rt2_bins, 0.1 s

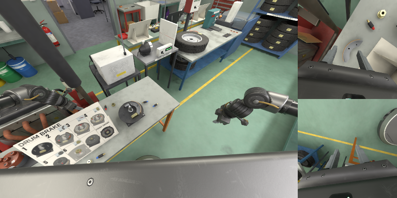R 389 -474 168, 21 -10 -97, -82 52 -23, 50. L 549 515 138, 30 -11 -95, -56 -82 -9, 62. Base. Camera 123 -4 785, 59 -3 -81, -5 -100 0

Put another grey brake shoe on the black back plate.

0 128 127 127 123 126 141 138 126 129 120 127 132 113 111 128 128 128
